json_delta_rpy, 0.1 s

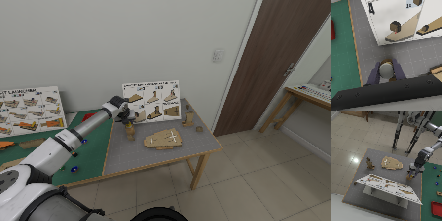R 813 161 96, 43 4 -90, 11 -99 0, 32. Base. Camera 257 -11 584, 80 -10 -60, -13 -99 0

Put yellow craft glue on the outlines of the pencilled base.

{"arm": {"position": {"x": 0.0, "y": 0.0, "z": -0.8}, "grip": 0.53}}
